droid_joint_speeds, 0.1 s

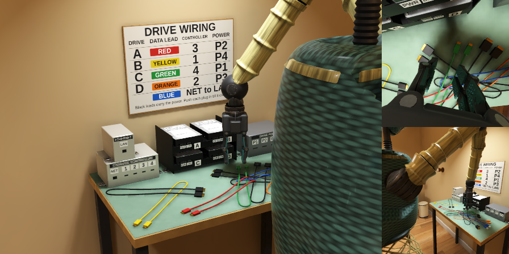R joints 136 16 19 116 -43 -34 76, 645 -153 65, -5 3 -100, -55 -84 0, 45. Torso joints 596. Base. Camera -493 692 619, 82 -49 -30, -52 -85 -3

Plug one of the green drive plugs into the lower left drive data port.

[-0.08, 0.10, -0.09, -0.05, -0.04, 0.11, -0.07, 0.60, -0.001, 0.000, 0.000, 0.00]
